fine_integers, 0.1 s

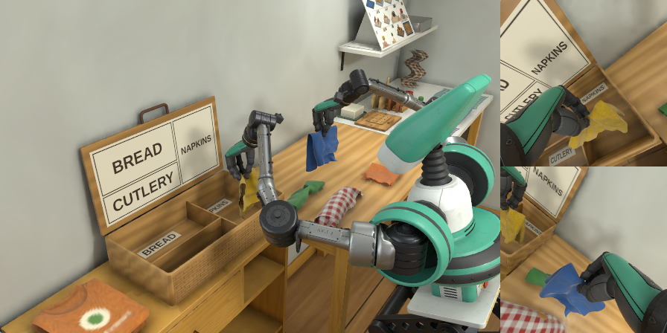R 535 -199 1064, 2 0 -100, 100 1 2, 0, tips 14 39 124, 19 54 126, 2 49 126, -12 47 122, -28 48 109. L 649 82 990, -13 0 -99, -99 3 13, 0, tips 12 -39 124, 19 -53 125, 4 -55 127, -13 -47 121, -28 -49 109. Base. Camera -155 1133 1712, 53 -71 -46, -80 -60 0
53513,-19929,106387,21964,22280,245,0,1417,3939,12442,1868,5404,12606,151,4945,12647,-1239,4661,12184,-2790,4845,10940,64908,8245,99047,21256,-21865,-1367,2,1210,-3893,12425,1927,-5334,12548,445,-5455,12666,-1304,-4735,12134,-2803,-4930,10946,0,0,0

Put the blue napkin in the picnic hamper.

53521,-19933,106369,21971,22280,245,0,1886,6937,11013,1957,3569,11795,437,3899,12061,-1237,4653,12183,-2784,4841,10940,65625,8228,96904,21153,-21753,-1681,0,1854,-6830,11072,2011,-3785,11893,469,-4432,12113,-1296,-4703,12120,-2797,-4926,10946,0,12,-1
